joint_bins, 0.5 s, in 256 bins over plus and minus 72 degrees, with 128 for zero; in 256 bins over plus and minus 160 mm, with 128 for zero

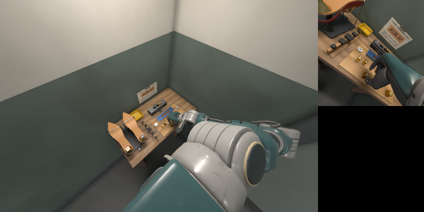R joints -47 51 7 112 33 -27 15, 296 -355 859, 1 0 -100, 99 10 1, 14, tips 15 26 124, 15 67 126, 6 44 74, -10 40 66, -21 39 59. Torso joints 871. Base. Head -42 55. Camera 104 -54 1582, 43 -38 -82, -67 -74 0

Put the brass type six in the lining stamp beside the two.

132 132 121 122 131 134 124 36 128 128 128 128 128 128 128 128 128 128 128 128 128 128 128 128 128 128 128 128 128
